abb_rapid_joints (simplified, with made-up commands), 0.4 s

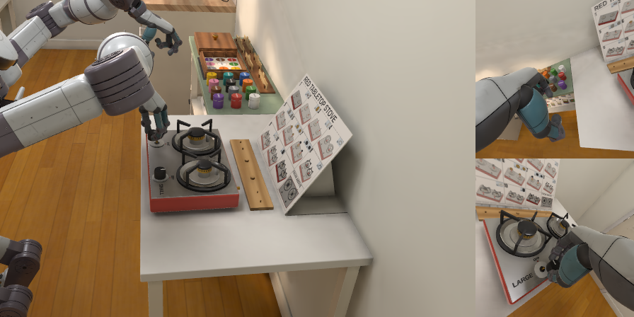R joints 154 10 -101 112 -86 107 -31, 601 95 117, 1 1 -100, 60 -80 0, 23, tips 21 36 153, 35 79 154, 8 81 154. L joints 150 77 -83 120 76 -95 59, 643 415 243, 1 0 -100, -94 -34 -1, 30, tips 24 -23 134, 24 -93 136, 9 -54 92. Torso joints 268. Base. Camera 576 -1195 843, 19 82 -53, 98 -18 8
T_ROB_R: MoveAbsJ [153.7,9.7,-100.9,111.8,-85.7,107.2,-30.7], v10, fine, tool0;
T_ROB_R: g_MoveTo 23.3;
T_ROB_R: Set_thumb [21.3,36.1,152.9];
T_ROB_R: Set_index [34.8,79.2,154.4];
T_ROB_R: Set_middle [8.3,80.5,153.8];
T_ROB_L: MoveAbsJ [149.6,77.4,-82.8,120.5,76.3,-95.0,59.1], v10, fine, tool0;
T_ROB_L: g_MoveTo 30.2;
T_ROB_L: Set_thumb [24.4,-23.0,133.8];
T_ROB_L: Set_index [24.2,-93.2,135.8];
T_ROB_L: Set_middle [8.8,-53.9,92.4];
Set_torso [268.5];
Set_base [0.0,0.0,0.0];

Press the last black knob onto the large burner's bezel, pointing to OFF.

T_ROB_R: MoveAbsJ [153.4,9.0,-101.1,110.5,-86.1,107.1,-31.3], v20, fine, tool0;
T_ROB_R: g_MoveTo 8.9;
T_ROB_R: Set_thumb [24.3,64.0,143.9];
T_ROB_R: Set_index [32.0,65.2,150.1];
T_ROB_R: Set_middle [8.5,68.6,149.3];
T_ROB_L: MoveAbsJ [149.6,77.4,-82.8,120.4,76.3,-94.9,59.0], v10, fine, tool0;
T_ROB_L: Set_thumb [24.4,-23.4,134.5];
T_ROB_L: Set_index [24.0,-93.4,135.8];
T_ROB_L: Set_middle [8.8,-54.0,92.0];
Set_base [0.0,0.1,0.0];
